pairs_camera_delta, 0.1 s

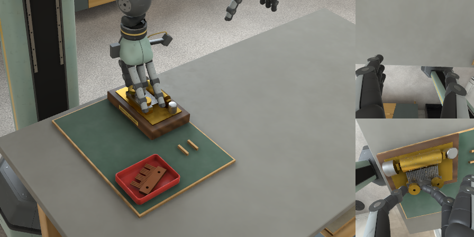R -108 -77 1226, -6 78 62, 51 56 -65, 31, tips 0 -25 145, 23 100 131, 0 24 146, -23 103 129. L 198 -302 1378, -9 75 65, -80 34 -50, 126, tips 0 76 145, 23 -74 147, 0 -74 147, -23 -74 147. Base. Camera 830, 8 -75 -65

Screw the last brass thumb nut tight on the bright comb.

R: position x=+0 y=-1 z=+0 rotation rx=-0.2 ry=-4.3 rz=-4.5 grip=-1 thumb thumb_x=+0 thumb_y=+0 thumb_z=+0 index index_x=+0 index_y=+3 index_z=-2 middle middle_x=+0 middle_y=+1 middle_z=-1 ring ring_x=+0 ring_y=+0 ring_z=+0 | L: position x=+0 y=-1 z=+1 rotation rx=-0.1 ry=+0.0 rz=+0.0 | base forward=+0 left=+0 turn_left=+0.0
